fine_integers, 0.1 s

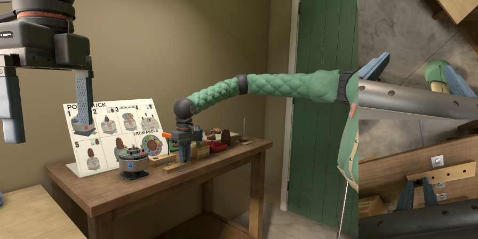R 717 -104 32, 0 0 -100, 50 87 0, 19. L 705 567 295, 0 0 -100, 0 -100 0, 110. Base. Camera 447 827 350, 30 -94 -16, -95 -30 -1
71744,-10428,3214,-8071,-30336,27,1881,70517,56650,29450,31396,-9,-12,11000,0,0,0

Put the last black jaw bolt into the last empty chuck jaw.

71743,-10426,3246,-8005,-30353,28,1881,70511,56650,29455,31391,-8,-16,11000,-1,2,-3
